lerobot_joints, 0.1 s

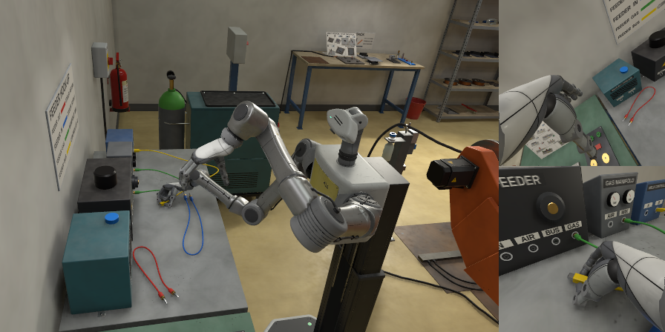R joints 26 8 47 86 24 -64 12, 676 -527 865, 50 47 -73, 73 -68 6, 6, tips 17 34 122, 19 66 124, 7 47 80, -11 43 71. L joints 105 64 -57 117 88 -98 77, 579 142 1406, 0 0 -100, -100 0 0, 104, tips 9 10 133, 25 -112 135, 6 -113 135, -11 -113 131. Torso joints 794. Base. Camera 740 1125 2019, -25 -84 -48, -97 23 9
{"right_j1.pos": 26.2, "right_j2.pos": 7.8, "right_j3.pos": 46.7, "right_j4.pos": 85.5, "right_j5.pos": 24.0, "right_j6.pos": -64.4, "right_j7.pos": 12.5, "right_grip.pos": 6, "right_thumb_x.pos": 17.0, "right_thumb_y.pos": 33.9, "right_thumb_z.pos": 121.8, "right_index_x.pos": 18.7, "right_index_y.pos": 65.9, "right_index_z.pos": 123.9, "right_middle_x.pos": 6.9, "right_middle_y.pos": 47.1, "right_middle_z.pos": 80.2, "right_ring_x.pos": -11.0, "right_ring_y.pos": 43.4, "right_ring_z.pos": 71.4, "left_j1.pos": 105.2, "left_j2.pos": 64.0, "left_j3.pos": -57.1, "left_j4.pos": 117.2, "left_j5.pos": 88.4, "left_j6.pos": -98.3, "left_j7.pos": 76.5, "left_grip.pos": 100, "left_thumb_x.pos": 8.8, "left_thumb_y.pos": 10.0, "left_thumb_z.pos": 133.1, "left_index_x.pos": 24.9, "left_index_y.pos": -112.5, "left_index_z.pos": 134.8, "left_middle_x.pos": 6.5, "left_middle_y.pos": -112.6, "left_middle_z.pos": 135.3, "left_ring_x.pos": -11.3, "left_ring_y.pos": -113.2, "left_ring_z.pos": 131.3, "t1.pos": 794.3, "forward.pos": 0.0, "left.pos": 0.0, "turn_left.pos": 0.0}

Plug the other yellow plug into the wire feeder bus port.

{"right_j1.pos": 26.2, "right_j2.pos": 7.8, "right_j3.pos": 46.8, "right_j4.pos": 85.3, "right_j5.pos": 24.2, "right_j6.pos": -64.2, "right_j7.pos": 12.3, "right_grip.pos": 1, "right_thumb_x.pos": 17.0, "right_thumb_y.pos": 37.9, "right_thumb_z.pos": 122.8, "right_index_x.pos": 18.7, "right_index_y.pos": 60.9, "right_index_z.pos": 123.9, "right_middle_x.pos": 6.9, "right_middle_y.pos": 47.3, "right_middle_z.pos": 79.7, "right_ring_x.pos": -11.0, "right_ring_y.pos": 43.4, "right_ring_z.pos": 71.6, "left_j1.pos": 105.2, "left_j2.pos": 63.9, "left_j3.pos": -57.2, "left_j4.pos": 117.1, "left_j5.pos": 88.4, "left_j6.pos": -98.3, "left_j7.pos": 76.5, "left_grip.pos": 100, "left_thumb_x.pos": 8.8, "left_thumb_y.pos": 10.0, "left_thumb_z.pos": 133.1, "left_index_x.pos": 24.9, "left_index_y.pos": -112.5, "left_index_z.pos": 134.8, "left_middle_x.pos": 6.5, "left_middle_y.pos": -112.6, "left_middle_z.pos": 135.3, "left_ring_x.pos": -11.3, "left_ring_y.pos": -113.1, "left_ring_z.pos": 131.3, "t1.pos": 794.2, "forward.pos": 0.0, "left.pos": 0.0, "turn_left.pos": 0.0}
